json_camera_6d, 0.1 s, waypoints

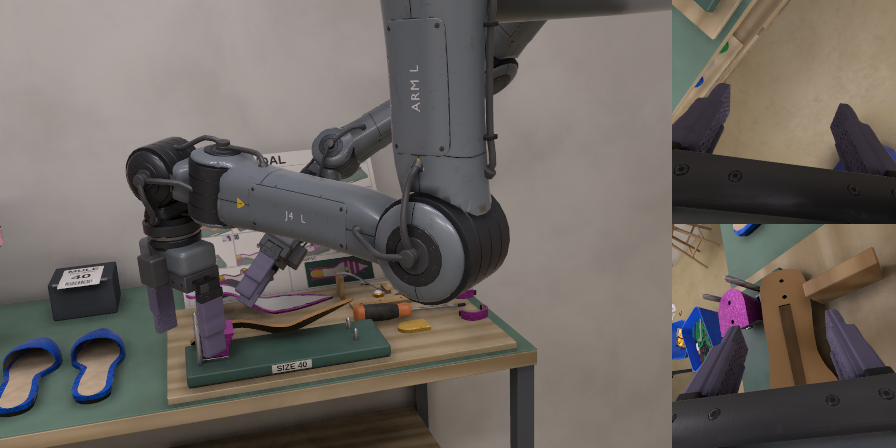R -146 114 1210, -52 81 -27, -8 27 96, 73. L -184 135 921, 7 94 32, 71 18 -68, 94. Base. Camera 504, -7 -96 -25
{"right": {"position": [-0.146, 0.114, 1.210], "rotation": [-0.848, -0.525, 0.076, -0.081, 0.271, 0.959], "gripper": 0.073}, "left": {"position": [-0.184, 0.135, 0.921], "rotation": [0.698, -0.274, 0.661, 0.713, 0.179, -0.678], "gripper": 0.094}, "base": [0.000, 0.000, 0.000]}

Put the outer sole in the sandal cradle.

{"right": {"position": [-0.148, 0.146, 1.202], "rotation": [-0.847, -0.526, 0.073, -0.078, 0.260, 0.963], "gripper": 0.070}, "left": {"position": [-0.184, 0.135, 0.921], "rotation": [0.698, -0.274, 0.661, 0.713, 0.179, -0.678], "gripper": 0.094}, "base": [0.000, 0.000, 0.000]}
